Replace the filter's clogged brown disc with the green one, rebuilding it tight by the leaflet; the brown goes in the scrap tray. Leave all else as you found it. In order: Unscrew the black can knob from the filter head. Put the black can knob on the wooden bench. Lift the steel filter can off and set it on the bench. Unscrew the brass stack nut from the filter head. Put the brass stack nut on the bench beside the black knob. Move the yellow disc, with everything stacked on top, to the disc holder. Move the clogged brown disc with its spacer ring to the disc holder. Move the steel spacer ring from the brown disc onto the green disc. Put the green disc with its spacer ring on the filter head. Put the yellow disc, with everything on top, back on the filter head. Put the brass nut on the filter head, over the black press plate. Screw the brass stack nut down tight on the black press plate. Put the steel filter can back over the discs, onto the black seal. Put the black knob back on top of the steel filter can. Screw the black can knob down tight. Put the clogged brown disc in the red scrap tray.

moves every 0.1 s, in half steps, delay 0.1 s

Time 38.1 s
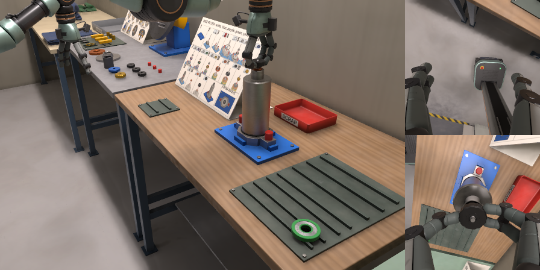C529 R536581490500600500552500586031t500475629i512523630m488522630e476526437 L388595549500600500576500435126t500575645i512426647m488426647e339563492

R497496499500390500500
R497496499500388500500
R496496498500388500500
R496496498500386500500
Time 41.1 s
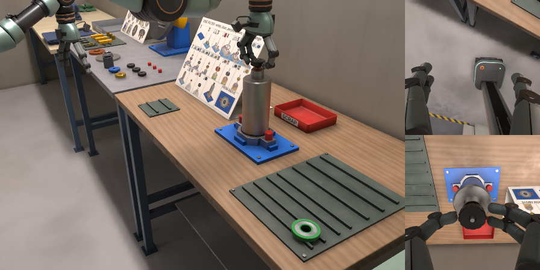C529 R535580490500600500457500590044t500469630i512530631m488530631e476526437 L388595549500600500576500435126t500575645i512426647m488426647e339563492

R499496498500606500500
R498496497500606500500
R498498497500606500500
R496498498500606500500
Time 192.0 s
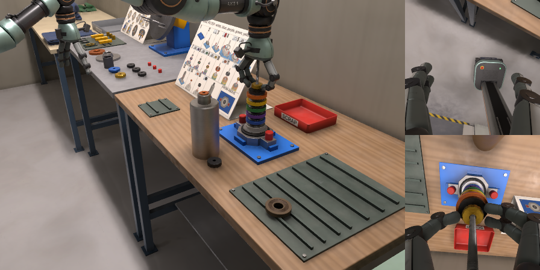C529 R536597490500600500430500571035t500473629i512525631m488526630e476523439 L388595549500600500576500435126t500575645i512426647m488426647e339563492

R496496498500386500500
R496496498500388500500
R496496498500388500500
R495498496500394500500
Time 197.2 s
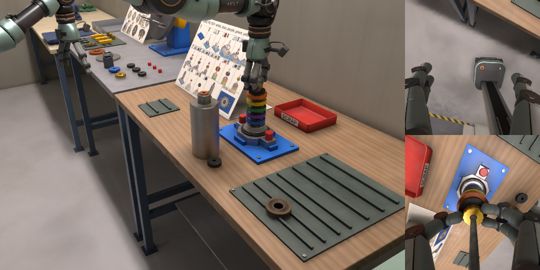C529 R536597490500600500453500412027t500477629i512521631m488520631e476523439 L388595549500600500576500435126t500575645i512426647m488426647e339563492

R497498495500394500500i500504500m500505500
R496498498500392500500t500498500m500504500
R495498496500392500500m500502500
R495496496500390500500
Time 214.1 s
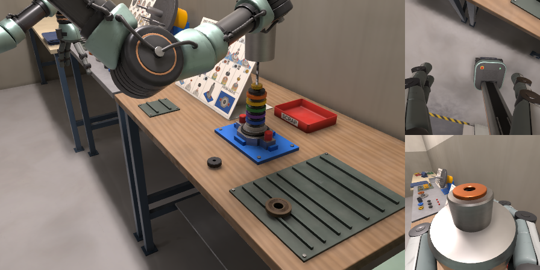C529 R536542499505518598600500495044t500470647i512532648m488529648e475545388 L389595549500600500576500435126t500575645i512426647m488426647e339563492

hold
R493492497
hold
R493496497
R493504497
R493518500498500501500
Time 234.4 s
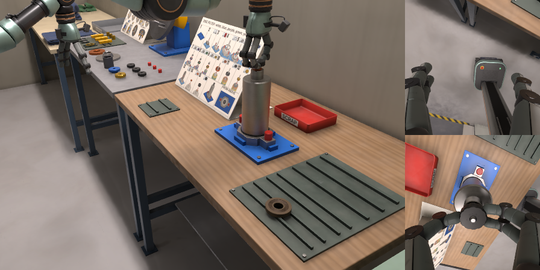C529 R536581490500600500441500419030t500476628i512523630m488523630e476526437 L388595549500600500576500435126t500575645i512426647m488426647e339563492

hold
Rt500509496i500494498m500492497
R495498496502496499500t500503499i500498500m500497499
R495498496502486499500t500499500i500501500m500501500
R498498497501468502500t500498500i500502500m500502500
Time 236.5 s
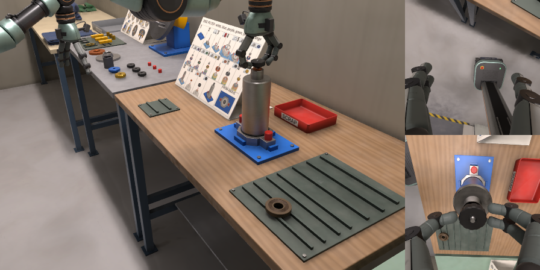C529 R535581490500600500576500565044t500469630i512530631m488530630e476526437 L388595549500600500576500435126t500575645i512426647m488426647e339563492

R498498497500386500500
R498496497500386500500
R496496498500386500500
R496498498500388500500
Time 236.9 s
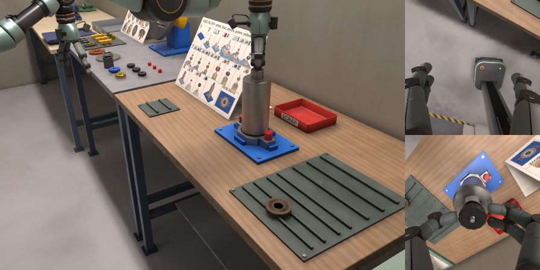C529 R535581490500600500503500600044t500469630i512530631m488530630e475526437 L388595549500600500576500435126t500575645i512426647m488426647e339563492

R499498498500388500500
R499498498500388500500
R498496497500388500500
R496498498500388500500
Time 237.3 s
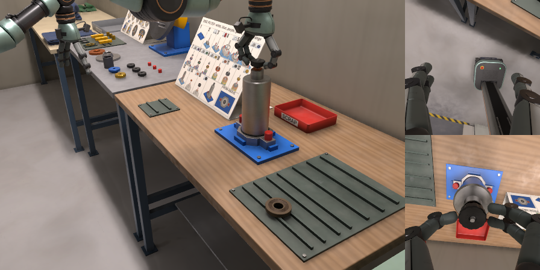C529 R535581490500600500429500570044t500469630i512530631m488530630e475526437 L388595549500600500576500435126t500575645i512426647m488426647e339563492

R496498498500386500500
R496498498500390500500
R498498497500390500500
R499496498500394500500
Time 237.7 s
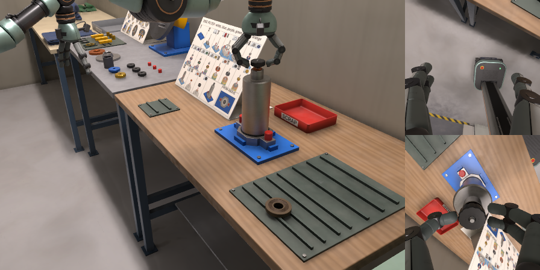C529 R535581490500600500400500496044t500469630i512530631m488530630e475526437 L388595549500600500576500435126t500575645i512426647m488426647e339563492

R499496498500434500500
R496498498500472500500
R496498498
hold
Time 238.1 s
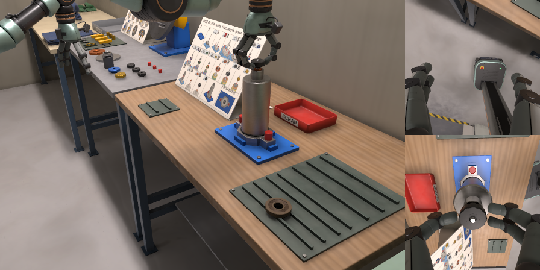C529 R535581490500600500415500448044t500469630i512530631m488530630e476526437 L388595549500600500576500435126t500575645i512426647m488426647e339563492

Rt500505500i500496500m500496501
R496498498500502500500t500506500i500495500
Ri500495500m500495500
R498498497500502500500t500498500i500495500m500495500
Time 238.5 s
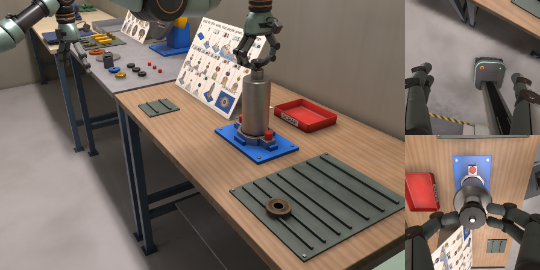C529 R535581490500600500415500448038t500472630i512527631m488528631e476526437 L388595549500600500576500435126t500575645i512426647m488426647e339563492

R498498497500504500500i500495500m500495500
R496496498500514500500t500506497i500495498m500495498
R496496498502530499500t500515493i500490495m500490495
R499498498502562499500t500520490i500486492m500486492
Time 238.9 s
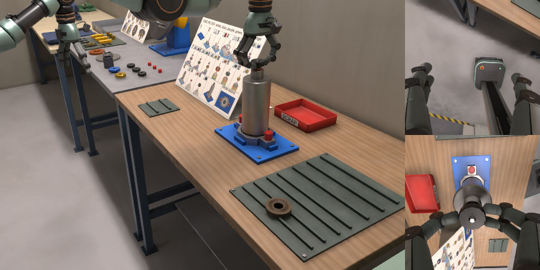C529 R535581490500600500412500452034t500472630i512523631m488523631e476526437 L388595549500600500576500435126t500575645i512426647m488426647e339563492

R499496498500594500500t500517491i500487493m500487494
R496494498500610500500t500518492i500485494m500486494
R496494498500612500500t500516493m500486495
R496496498500612500500i500486495m500487495
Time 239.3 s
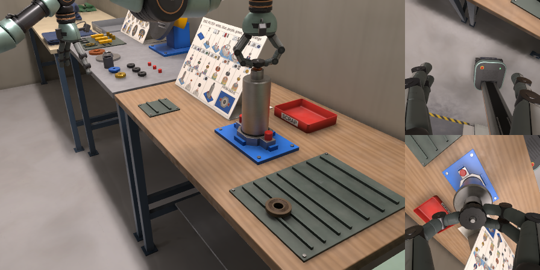C529 R535581490500600500400500510030t500475629i512522629m488522629e475526437 L388595549500600500576500435126t500575645i512426647m488426647e339563492

R496496498500612500500t500515493i500487495m500488496
R496496498500614500500t500513494i500489495m500489496
R496496498500614500500t500512494m500490496
R496496498500612500500t500511495i500490496m500491496
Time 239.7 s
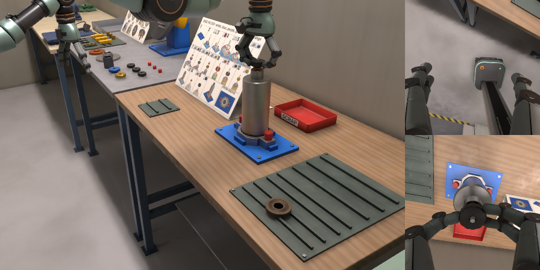C529 R535581490500600500440500580030t500475629i512522630m488522630e476526437 L388595549500600500576500435126t500575645i512426647m488426647e339563492

R496496498500612500500i500491497m500492497
R496496498500612500500t500510496
R496496498500612500500
R496498498500612500500i500492496
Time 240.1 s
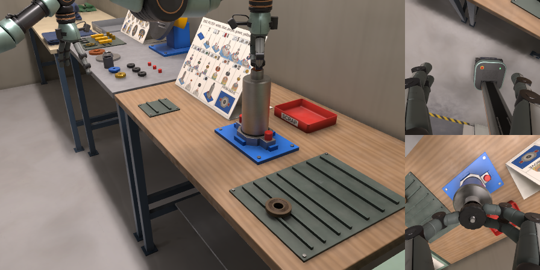C529 R535581490500600500518500598030t500475629i512522630m488522630e476526437 L388595549500600500576500435126t500575645i512426647m488426647e339563492

R496498498499614498500t500509496m500493497
R496498498499614498500
R496498498500610500500i500492497
R496496498500614500500
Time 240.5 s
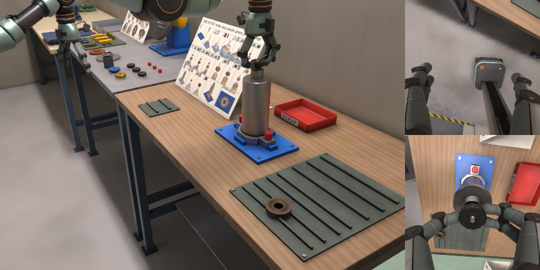C529 R535581490500600499584500554031t500475629i512522630m488522630e475526437 L388595549500600500576500435126t500575645i512426647m488426647e339563492

R496496498500614500500t500510496i500491497m500492497
R496498498500612500500
R496498498500610500500
R496496498500612500500
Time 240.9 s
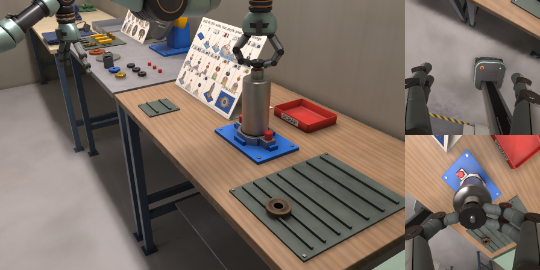C529 R535581490500600500597500474031t500475629i512522630m488522630e476526437 L388595549500600500576500435126t500575645i512426647m488426647e339563492

R497496499500612500500
R497498499500612500500
R496498498499612498500
R496498498499612498500
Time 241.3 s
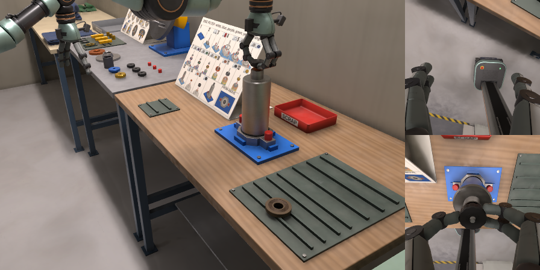C529 R535581490499600500547500412031t500475629i512522630m488522630e476526437 L388595549500600500576500435126t500575645i512426647m488426647e339563492

R496498498500612500500
R498496497500612500500
R498496497500604500500
R496496498500568500500
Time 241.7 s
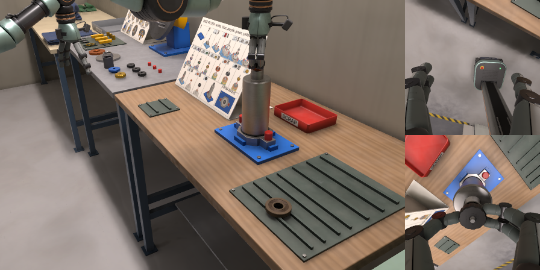C529 R535581490499600500467500406031t500475629i512522630m488522630e476526437 L388595549500600500576500435126t500575645i512426647m488426647e339563492

hold
hold
hold
hold
hold
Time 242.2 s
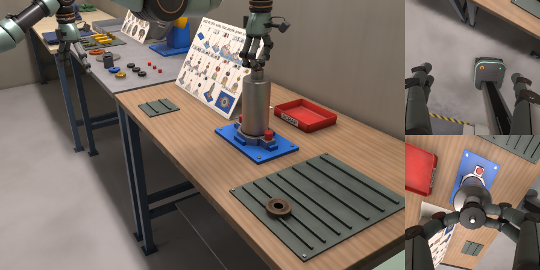C529 R535581490499600500441500419031t500475629i512522630m488522630e476526437 L388595549500600500576500435126t500575645i512426647m488426647e339563492

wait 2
Rt500505498i500496498m500496499
R496496498499498498500t500500499i500499500m500499500
R496496498499488498500t500498500i500501500m500501500
R496496498502470499500t500498500i500503500m500503500
R496496498502436499500t500497500i500504500m500504500
R498498497500406500500t500495500i500506500m500506500
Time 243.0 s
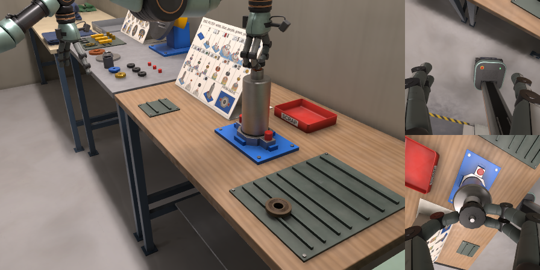C529 R535581490500600500450500413035t500472630i512524631m488524631e475526437 L388595549500600500576500435126t500575645i512426647m488426647e339563492

R497498499500392500500
R497496499500386500500t500499500
R496498498500388500500
R498498497500386500500
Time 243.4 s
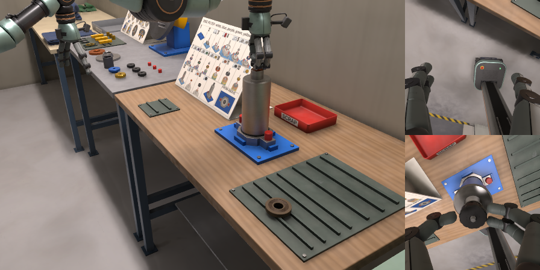C529 R535581490500600500521500402045t500468629i512530631m488529631e475526437 L388595549500600500576500435126t500575645i512426647m488426647e339563492

R498498497500388500500
R498496497500386500500
R498498497500386500500
R496498498500388500500
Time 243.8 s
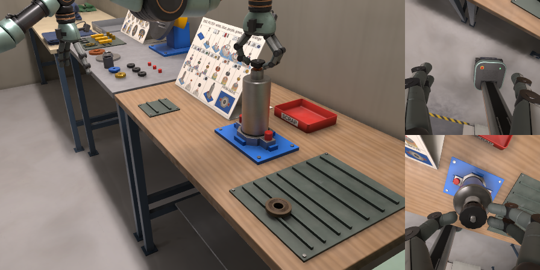C529 R535581490500600500587500450044t500469629i512530631m488530631e475526437 L388595549500600500576500435126t500575645i512426647m488426647e339563492

R496498498500390500500
R496498498500388500500
R498496497500388500500
R498496497500388500500
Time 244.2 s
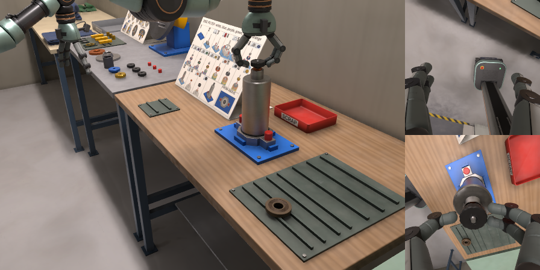C529 R535581490500600499596500530044t500469629i512530631m488530631e475526437 L388595549500600500576500435126t500575645i512426647m488426647e339563492

R498498497501388502500
R498498497501386502500
R499496498500386500500
R497498499500390500500
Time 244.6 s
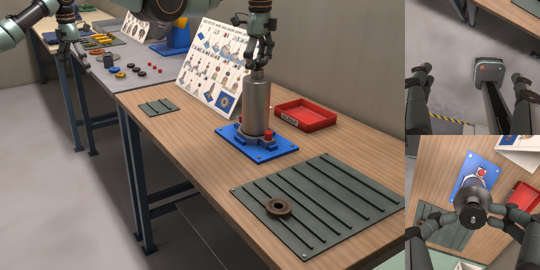C529 R535581490500600500543500591044t500469629i512530631m488530631e475526437 L388595549500600500576500435126t500575645i512426647m488426647e339563492

R497498499500388500500
R496498498500388500500
R498496497502386499500
R498498497500390500500
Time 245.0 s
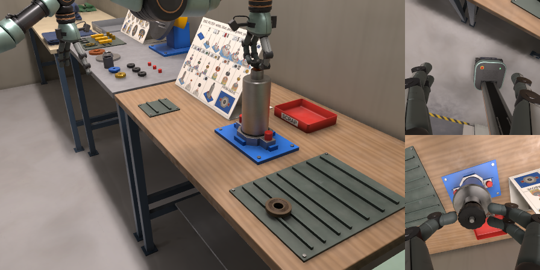C529 R535581490500600500462500593044t500469629i512530631m488530631e475526437 L388595549500600500576500435126t500575645i512426647m488426647e339563492

R498498497500390500500
R497496499500388500500
R496498498500386500500
R496496498500386500500
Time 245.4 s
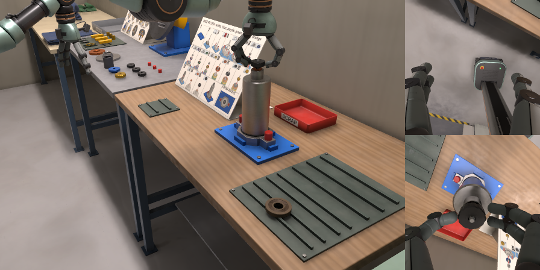C529 R535581490500600500407500537044t500469629i512530631m488530631e475526437 L388595549500600500576500435126t500575645i512426647m488426647e339563492

R496498498500388500500
R498498497500392500500
R498498497502432499500
hold
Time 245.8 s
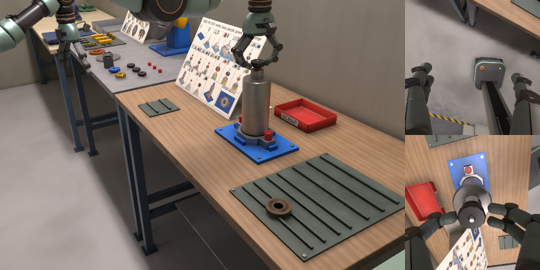C529 R535581490500600500410500457044t500469629i512530631m488530631e475526437 L388595549500600500576500435126t500575645i512426647m488426647e339563492

R498498497500496500500
R499496498
R497496499
hold
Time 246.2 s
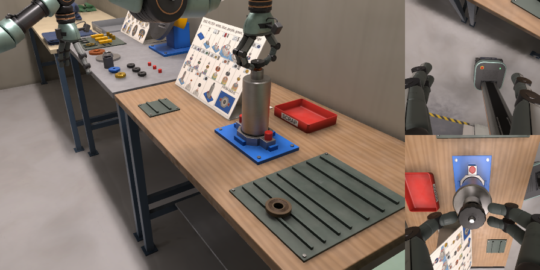C529 R535581490500600500415500447044t500469629i512530631m488530631e475526437 L388595549500600500576500435126t500575645i512426647m488426647e339563492

hold
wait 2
R498500497
hold
hold
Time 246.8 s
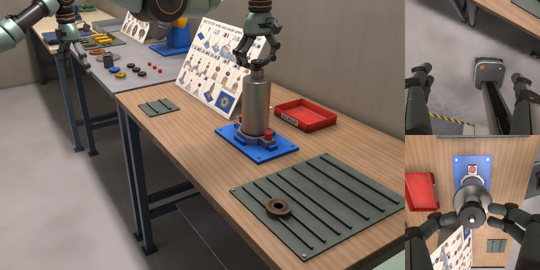C529 R535581490500600500415500447044t500469629i512530631m488530631e475526437 L388595549500600500576500435126t500575645i512426647m488426647e339563492

hold
R497496499500502500500t500507500i500495500m500495500
hold
R499496498i500495500m500495500
R498498497500504500500t500498500i500495500m500495500
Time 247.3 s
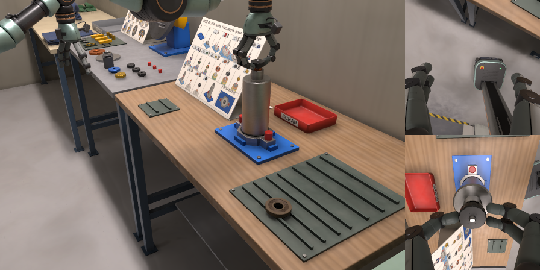C529 R535581490500600500414500448037t500473630i512527631m488527631e475526437 L388595549500600500576500435126t500575645i512426647m488426647e339563492

R495498496500514500500t500501499i500497499m500497499
R495496496500530500500t500510495i500491496m500492496
R498496497500562500500t500515493i500490495m500490495
R498498497500592500500
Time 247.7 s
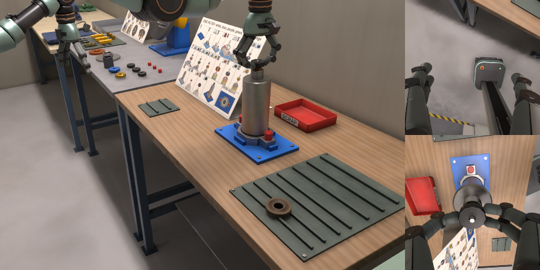C529 R535581490500600500409500458033t500473629i512523630m488523630e476526437 L388595549500600500576500435126t500575645i512426647m488426647e339563492

R496496498500610500500t500514493i500490495m500490496
R496496498500612500500t500514493i500489495
R496496498499612498500t500515492m500489495
R495496496499614498500t500517492i500486495m500487495
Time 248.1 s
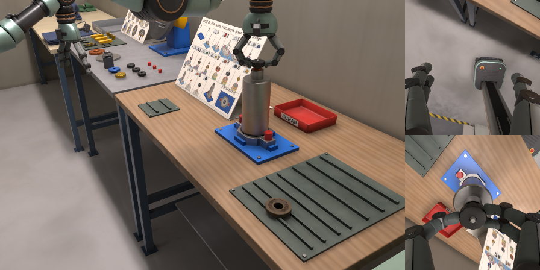C529 R536581490500600500405500530030t500475629i512523630m488522629e476526437 L389595549500600500576500435126t500575645i512426647m488426647e339563492

R494496499502614499500t500516493i500487495m500488496
R494496499502612499500t500515493
R494496499500614500500t500514494i500489496m500489497
R494496499500612500500t500513494m500490496
